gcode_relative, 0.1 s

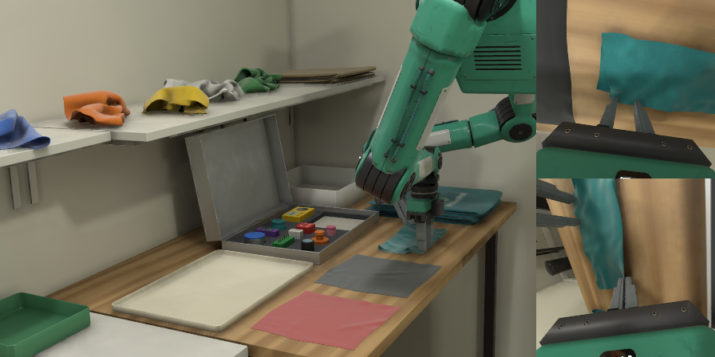R 386 -346 25, -47 9 -88, 88 -3 -48, 2. L 291 -197 18, -3 0 -100, -6 -100 0, 30. Base. Camera -279 1518 585, 50 -84 -21, -87 -50 -4

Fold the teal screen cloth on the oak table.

T1 G91 G1 X0.0 Y0.0 Z0.0 A0.0 B0.0 C0.0 S0.0
T2 G91 G1 X0.0 Y-0.1 Z-1.4
